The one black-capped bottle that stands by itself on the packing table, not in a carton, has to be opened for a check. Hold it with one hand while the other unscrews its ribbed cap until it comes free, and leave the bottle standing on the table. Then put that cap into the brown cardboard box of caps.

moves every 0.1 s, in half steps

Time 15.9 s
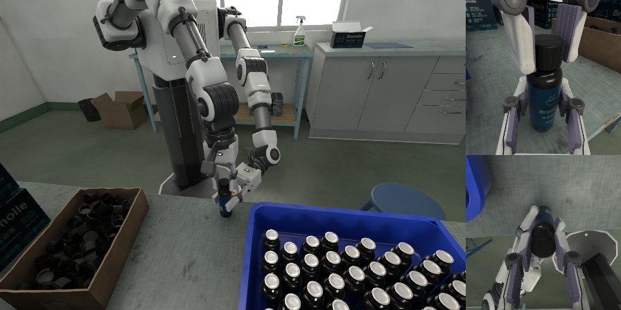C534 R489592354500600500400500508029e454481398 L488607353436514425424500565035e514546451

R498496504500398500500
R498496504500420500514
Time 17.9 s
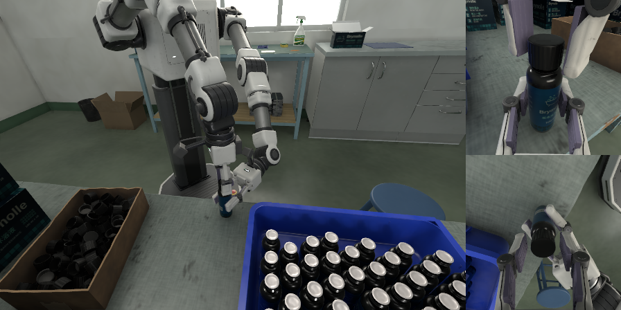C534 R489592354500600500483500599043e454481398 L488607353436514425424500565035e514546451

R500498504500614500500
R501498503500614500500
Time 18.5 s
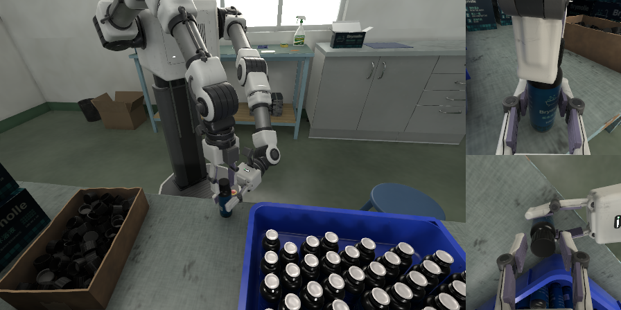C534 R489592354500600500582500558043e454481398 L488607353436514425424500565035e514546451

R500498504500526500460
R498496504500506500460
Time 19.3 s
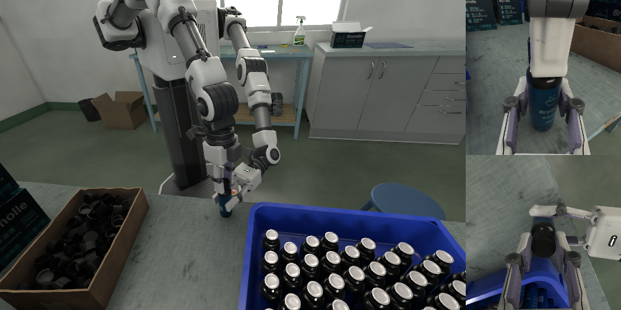C534 R489592354500600500549500587029e454481398 L488607353436514425424500565035e514546451

R499496502500392500500
R501498503500390500500
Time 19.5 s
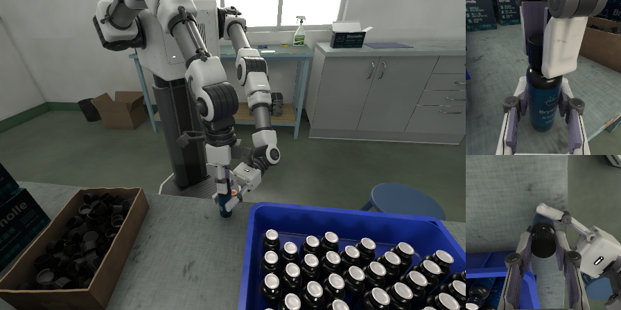C534 R489592354500600500510500600029e454481398 L488607353436514425424500565035e514546451

R501498503500390500500
R500496504498390499500
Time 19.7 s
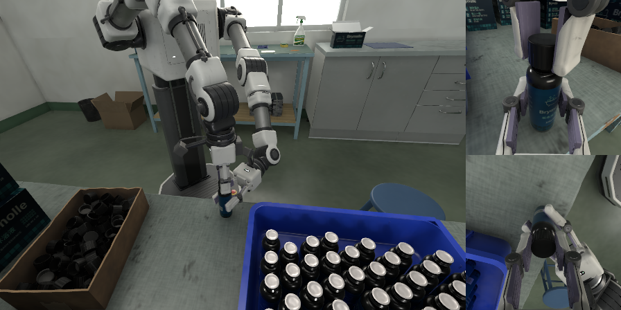C534 R489592354500600500469500595029e454481398 L488607353436514425424500565035e514546451

R500494504498390499500
R500494504500390500500
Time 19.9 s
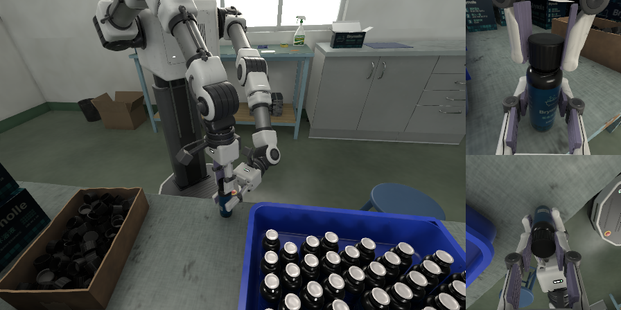C534 R489592354500600500434500575029e454481398 L488607353436514425424501565035e514546451

R499494502500392500500
R499494502501390498500
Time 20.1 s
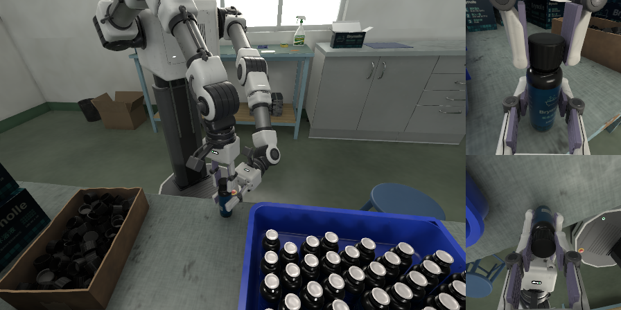C534 R489592354499600500409500542029e455481398 L488607353436514425424501565035e514546451

R499492502501390498500
R500494504500392500500
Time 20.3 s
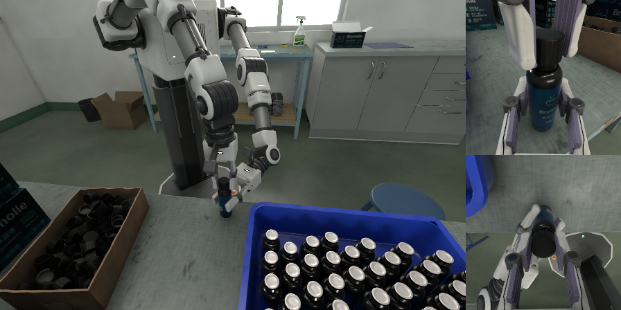C534 R489591354500600500400500503029e454481398 L488607353436514425424500565035e514546451

R500496504500408500500
R500496504500430500500
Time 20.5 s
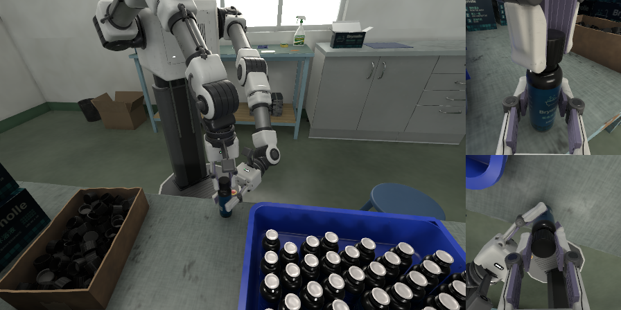C534 R489591354500600500404500471029e454480398 L488607353436514425424500565035e514546451

R499496502498458499500
hold
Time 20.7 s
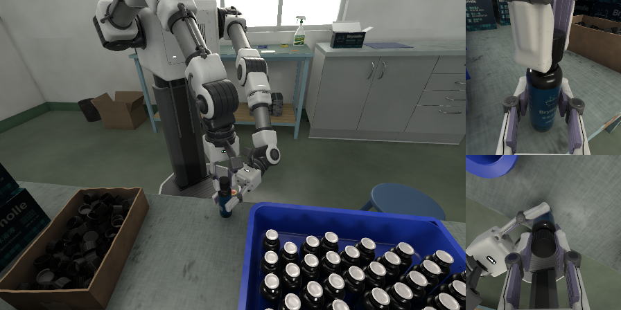C534 R489591354500600500408500460029e454480398 L488607353436514425424500565035e514546451

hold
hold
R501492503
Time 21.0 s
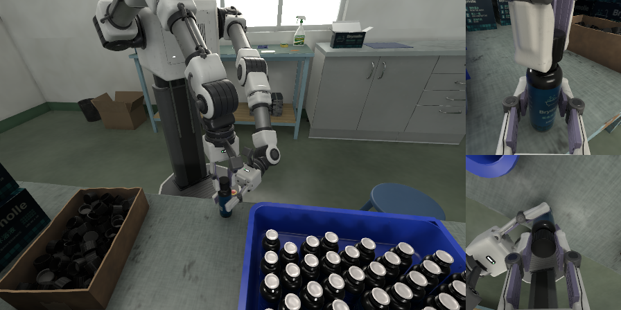C534 R489591354500600500408500460029e454480398 L488607353436514425424500565035e514546451

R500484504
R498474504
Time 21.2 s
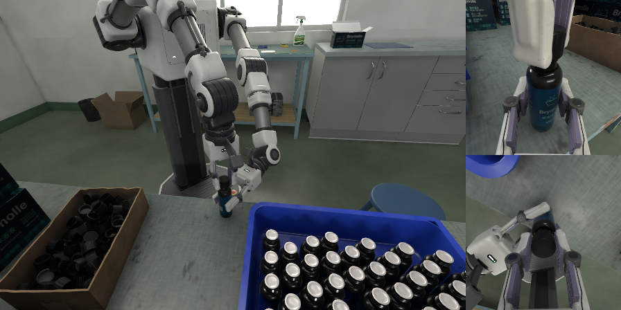C534 R489589354500600500408500460029e454479399 L488607353436514425424500565035e514546451

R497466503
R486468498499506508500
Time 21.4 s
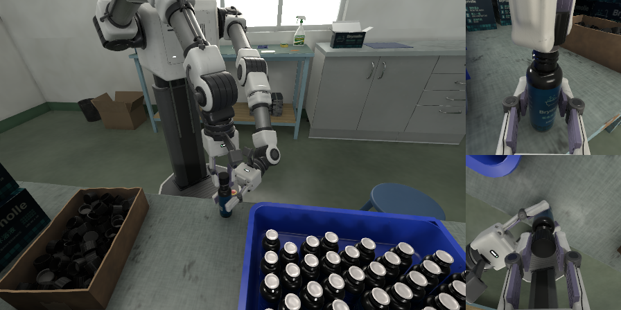C534 R489586354500600499408500460030e453476400 L488607353436514425424500565035e514546451

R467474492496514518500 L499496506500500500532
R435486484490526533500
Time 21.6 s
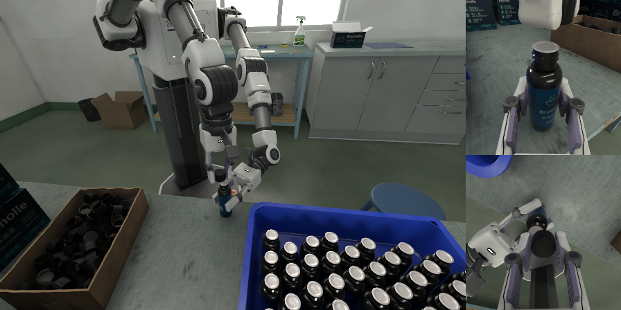C534 R486583353494600499407494465030e453475400 L488607353436514425424500565037e514546451

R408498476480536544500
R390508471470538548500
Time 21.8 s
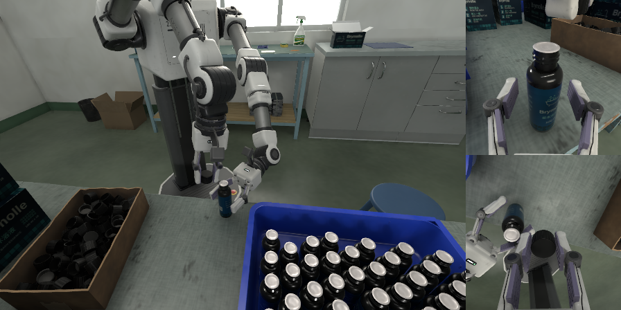C534 R476583350479598494405479478030e452475399 L488607353436514425424500565067e514546451

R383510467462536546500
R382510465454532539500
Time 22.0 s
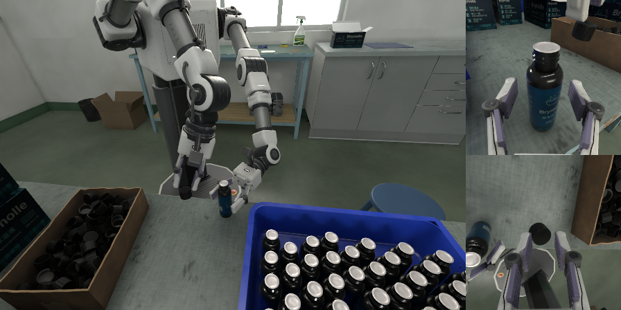C534 R464585346462592486408461495030e451477398 L488607353436514425424500565067e514546451

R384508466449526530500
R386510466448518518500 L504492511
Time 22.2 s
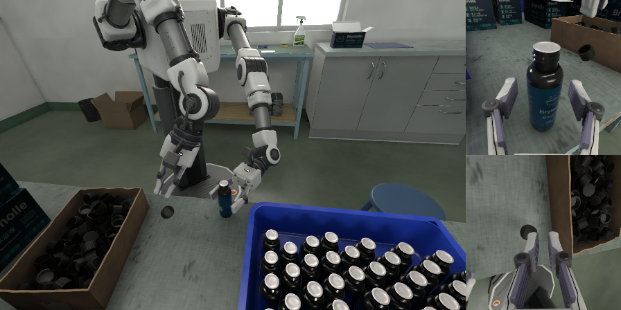C534 R451586342451583475413452511000e449477396 L488607353436514425424500565067e514546451

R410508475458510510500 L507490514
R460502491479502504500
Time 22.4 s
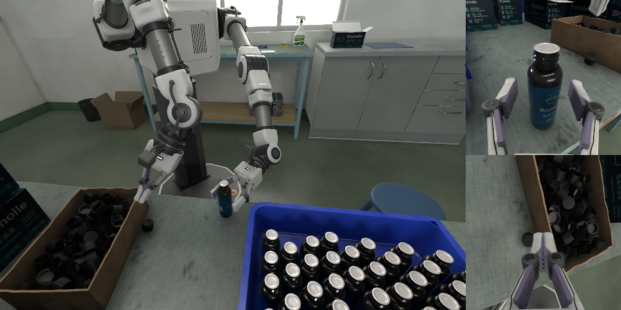C534 R441587339447577464415452523000e445477393 L489607354436514425424500565067e515543451

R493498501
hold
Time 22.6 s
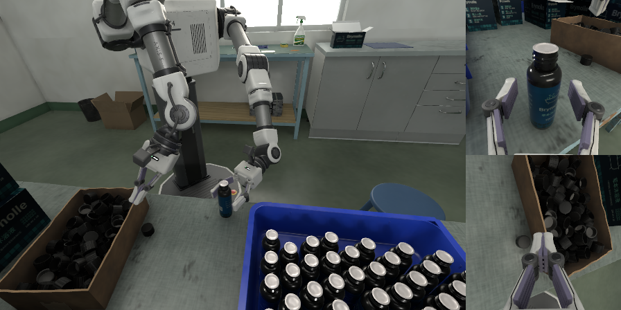C534 R440587339447576462415453524000e445477393 L489607354436514425424500565067e515543451

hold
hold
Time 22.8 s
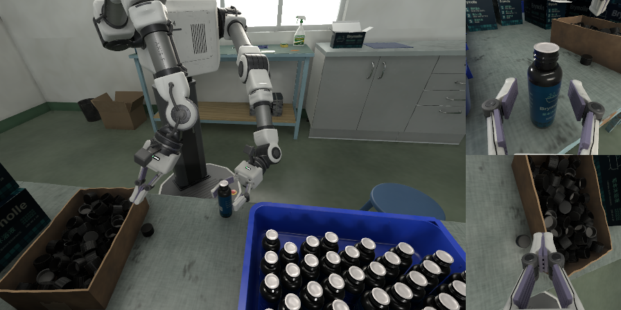C534 R440587339447576462415452524000e446477393 L489607354436514425424500565067e515543451

R503504503493514497540 L504494511
R509510504484532491540 L510488517
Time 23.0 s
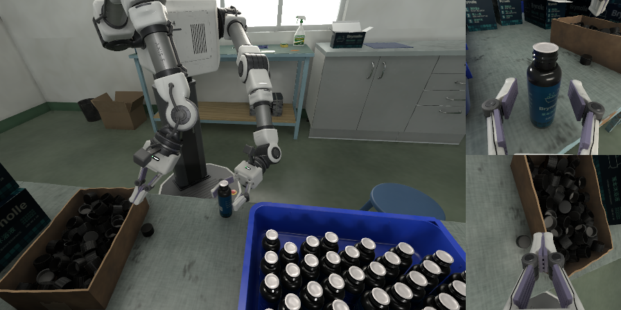C534 R440587339446575463416454528000e446478393 L490606354436514425424500565067e516542450

R519520506473556486540 L521482527
R525530509463578484534 L529476537500500500530
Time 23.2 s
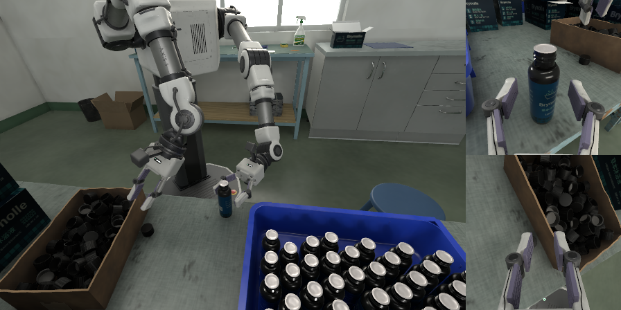C534 R442589339443575467421462549040e448482392 L492605357436514424424500565067e517537449

R528538510458592481500 L536468547
R529540509458596481500 L542460554
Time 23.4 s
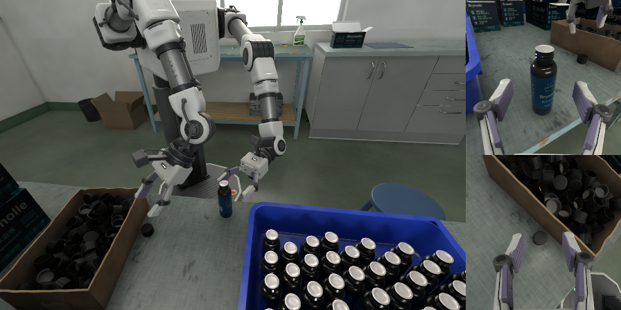C534 R445594340438574476441476577050e450490392 L496602361436515424423500564088e520530448

R526536510463586485500 L544456557
R522528510470570489500 L543458555
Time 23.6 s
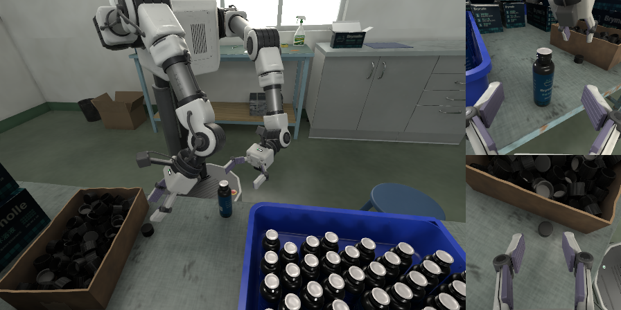C534 R448598340436575487470491595050e451498391 L500598367437515424423500564096e523521447

R515516507482544492500 L534468542
R505506504493520497500 L522478530
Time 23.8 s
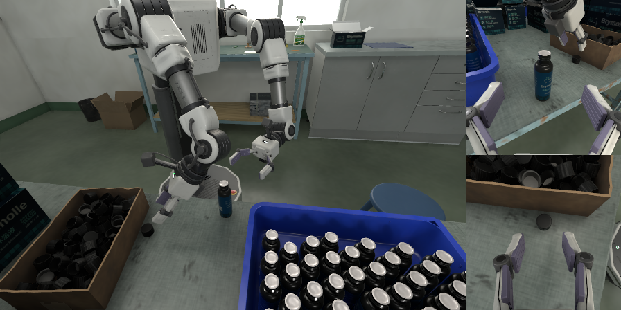C534 R450600341436576493488499599050e451502390 L504594372436515424423500564096e526516448

R499500502498506499500 L511488516
R499498502
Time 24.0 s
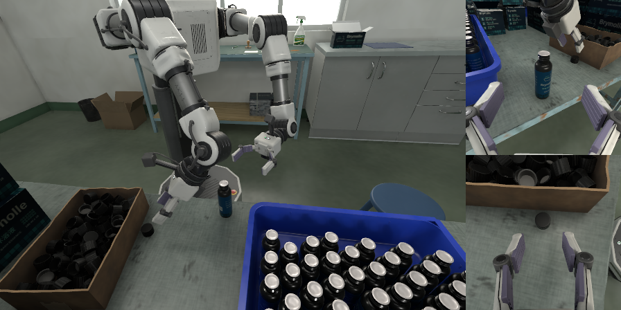C534 R450601341436577494491500600050e451503390 L506593374436515424424500564096e527514448

hold
hold
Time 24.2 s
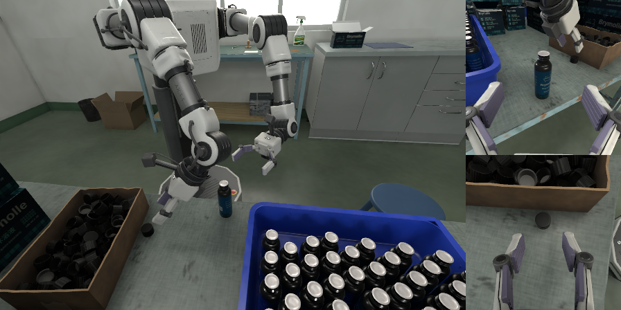C534 R450601341436577494491500600050e451503390 L506593373436514425424500565096e527515448

hold
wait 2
L500498500
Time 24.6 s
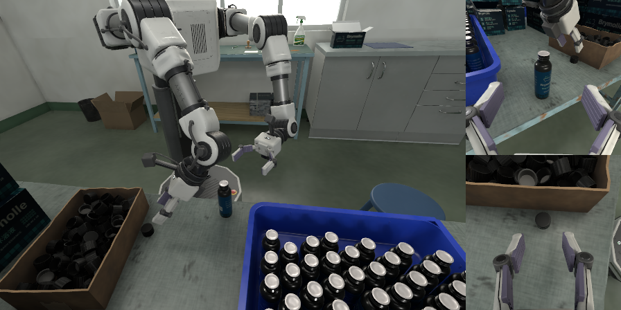C534 R450601341436577494490500600050e451503390 L506593373436514425424500565096e527515448

hold
hold
hold
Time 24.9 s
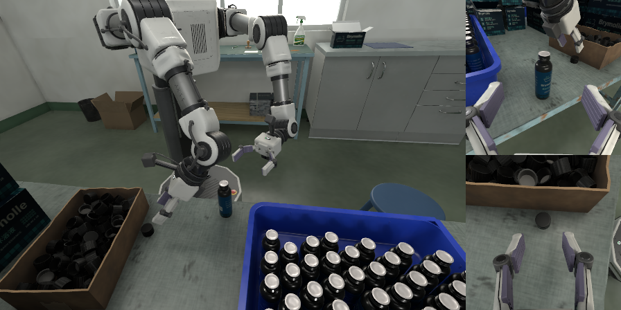C534 R450601341436577494490500600050e451503390 L506593373436514425424500565096e527515448

R495504502
R486514502
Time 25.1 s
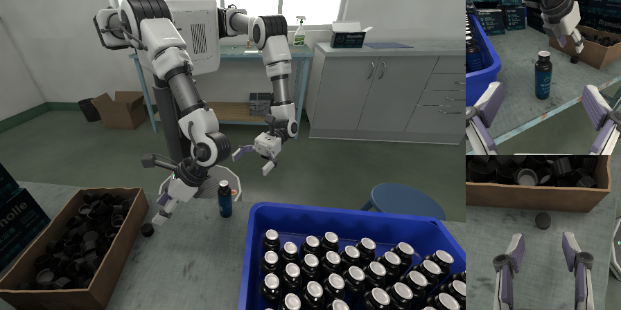C534 R449602341436577494490500600050e451503390 L506593373436514425424500565096e527515448

R474528499
R464540497
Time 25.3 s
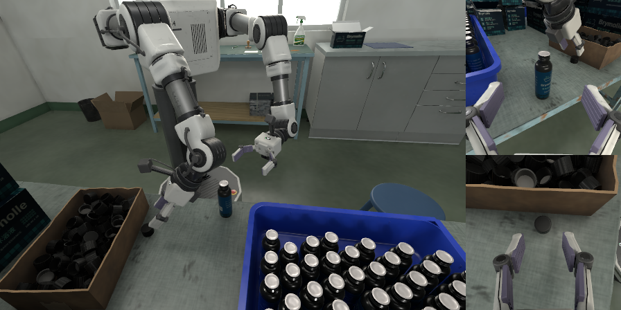C534 R446606340436577494491500600050e450505389 L506593373436514425424500565096e527515448

R461542498
R463542499
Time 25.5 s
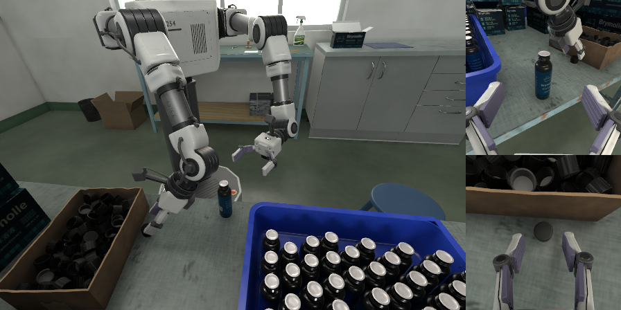C534 R442610340436577494491499600050e448508387 L506593373436514425424500565096e527515448

R470532499
R478524501
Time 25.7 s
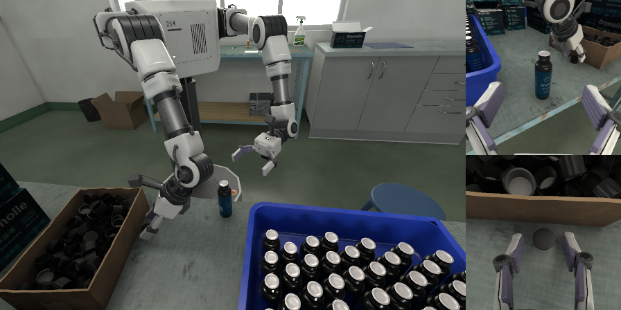C534 R439614340436577494491500600050e446511386 L506593373436514425424500565096e527515448

R486514502
R492506503
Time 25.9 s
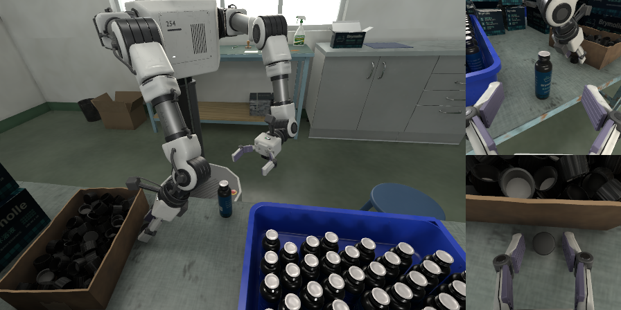C534 R438616339436577494491500600050e445512385 L506593373436514425424500565096e527515448

R497502503
hold
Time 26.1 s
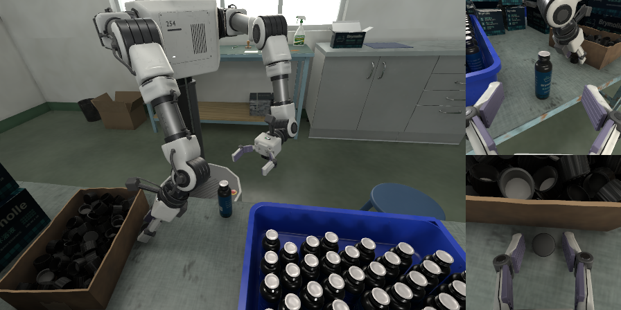C534 R437616339436577494490500600050e445513385 L506593373436514425424500565096e527515448

hold
R499496502498500499460
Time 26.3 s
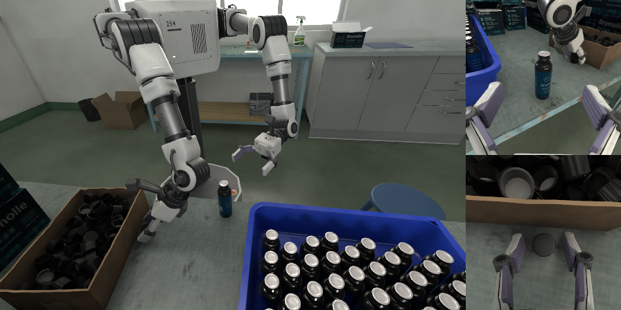C534 R437616339436577494490500600050e445513385 L506593373436514425424500565096e527515448

R498496504498500499460
R500496504500500500460
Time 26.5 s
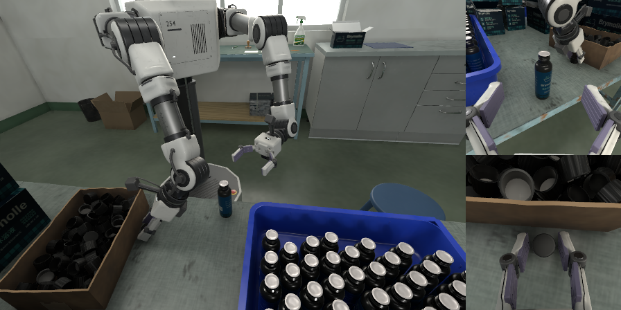C534 R437616339436577494490500600030e445512385 L506593373436514425424500565096e527515448

R501498503500500500461
hold
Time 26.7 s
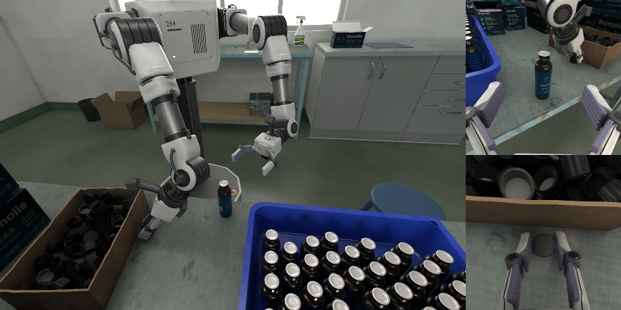C534 R437616339436577494490500600029e445512385 L506593373436514425424500565096e527515448

hold
R498496504
R503490503
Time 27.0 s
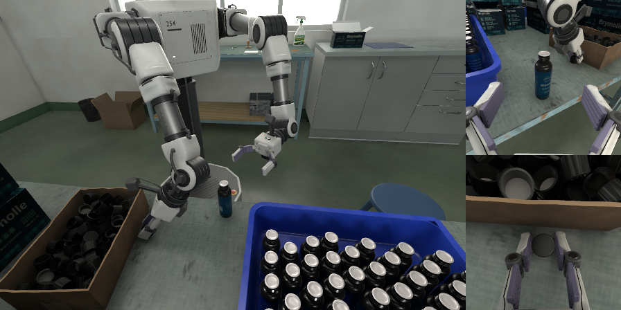C534 R437616339436577494490500600029e445512385 L506593373436514425424500565096e527515448

R507478503
R511460505
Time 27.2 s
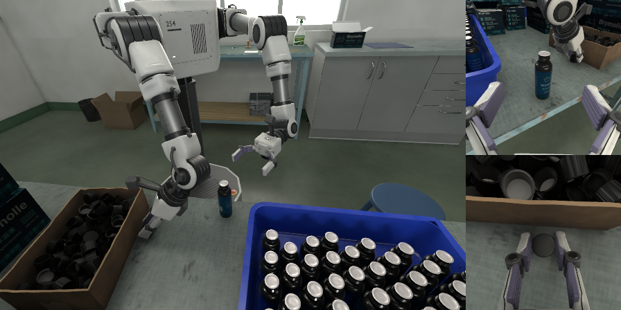C534 R438614339436577494490500600029e445511385 L506593373436514425424500565096e527515448

R514442504
R515426505
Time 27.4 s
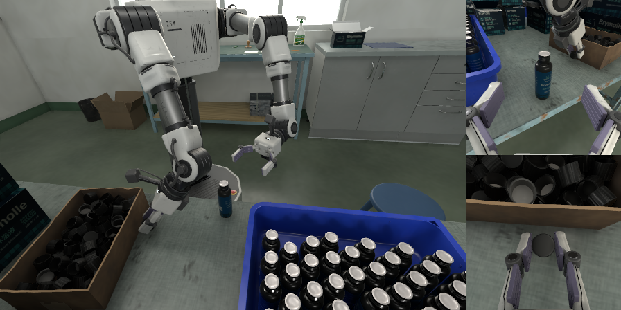C534 R440608340437577493490501600029e446505386 L506593373436514425424500565096e527515448

R513418506
R509420504
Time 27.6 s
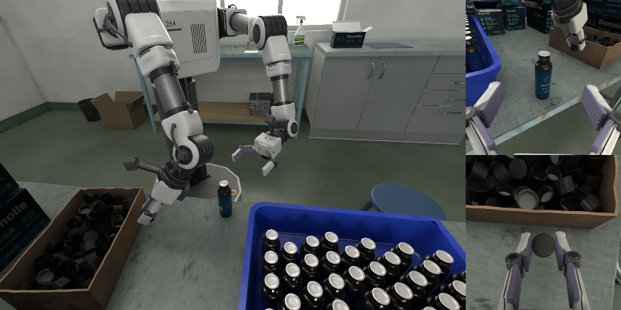C534 R441600340437577493490501600029e446498387 L506593373436514425424500565096e527515448

R505434502
R503458503
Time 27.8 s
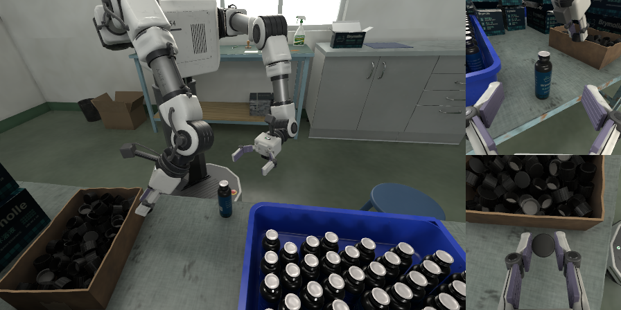C534 R442593340437577493490501600029e446492388 L506593373436514425424500565096e527515448

R501480503
R501492503
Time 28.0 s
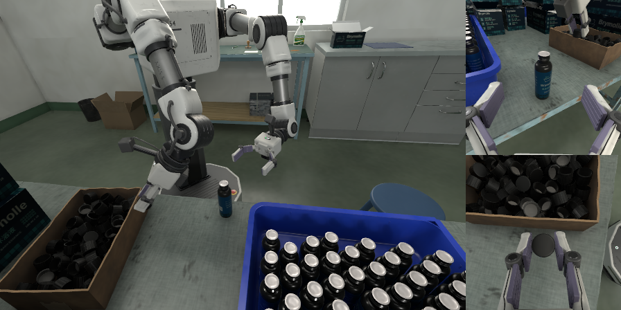C534 R442590340436577494490500600029e446490388 L506593373436514425424500565096e527515448

hold
hold
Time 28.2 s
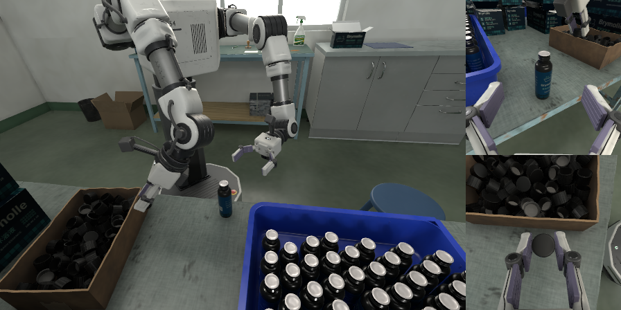C534 R442590340436577494490500600029e446490388 L506593373436514425424500565096e527515448

hold
R487496499498494504500
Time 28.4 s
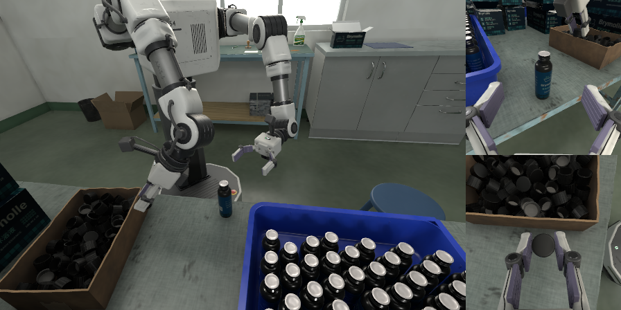C534 R442590340436577493490500599029e446490388 L506593373436514425424500565096e527515448

R468494492494486508500
R436494482491472516500
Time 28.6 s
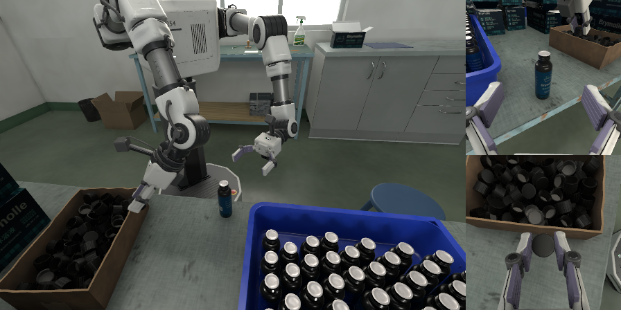C534 R437590338434574487483502599029e445489388 L506593373436514425424500565096e527515448

R406496471489458519500
R389500464493448516500
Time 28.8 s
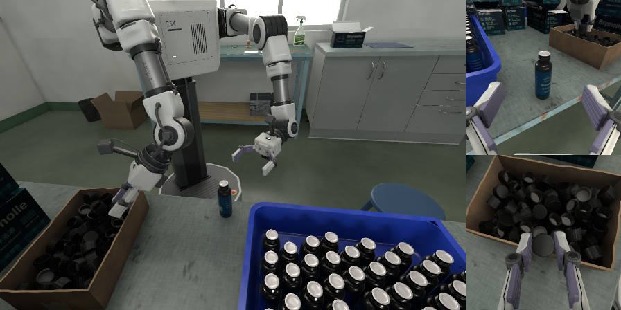C534 R426590334432569473466504594029e441487386 L506593373436514425424500565096e527515448

R387504463499442513500
R406512471501446507500
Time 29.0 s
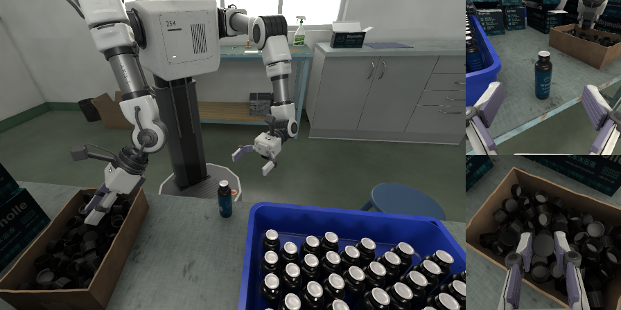C534 R414591330437566459447501585029e432484382 L506593373436514425424500565096e527515448

R434520481503460503500
R465530491502478501500
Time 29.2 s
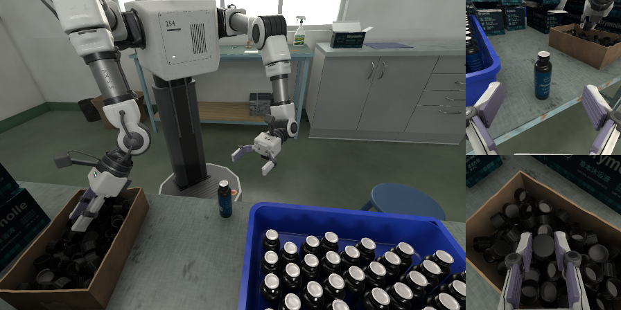C534 R408594328442567453437500577029e424483379 L506593373436515425424500565096e527515448

R486534498
R497528501500498500500
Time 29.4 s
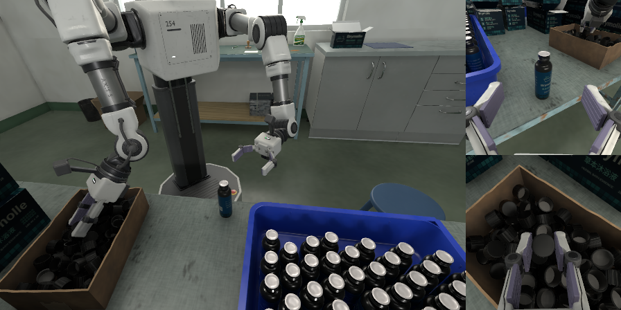C534 R408598328443567452435500576029e422487378 L506593373436514425424500565096e528515448

R501516503
R500506504
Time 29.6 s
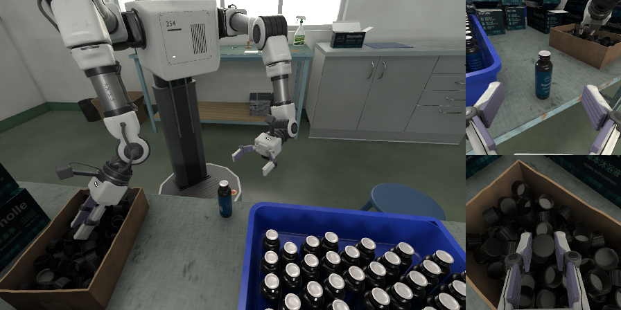C534 R408599328443567452435500576029e423489378 L506593373436514425424500565096e528515448

R498500504
hold
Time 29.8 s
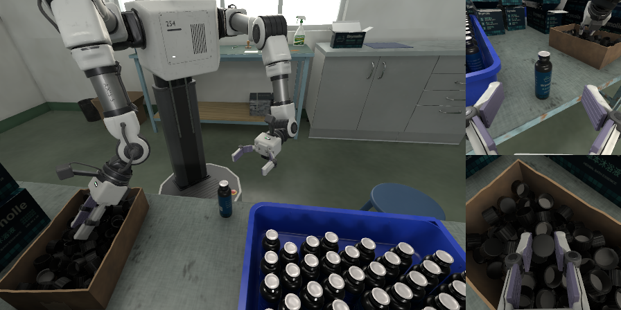C534 R408599328444567452435500576029e423489378 L506593373436514425424500565096e527515448

hold
hold
